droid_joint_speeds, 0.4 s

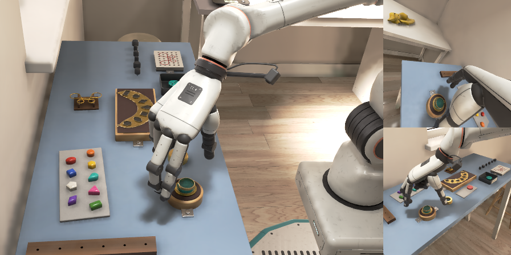R joints -6 -8 117 20 56 -78, 519 154 77, 0 0 -100, 64 77 0, 132, tips 22 -13 176, 31 145 178, 8 136 179, -14 57 94, -31 56 84. Torso joints 292. Base. Camera 596 865 684, -9 -81 -57, -100 6 8

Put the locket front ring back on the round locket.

[0.02, 0.01, 0.00, 0.01, 0.02, -0.05, 0.01, -0.002, 0.009, 0.001, 0.000, 0.001, -0.003, 0.000, 0.007, -0.005, 0.000, 0.000, 0.000, 0.000, 0.000, 0.000, 0.000, 0.000, 0.000, 0.000]
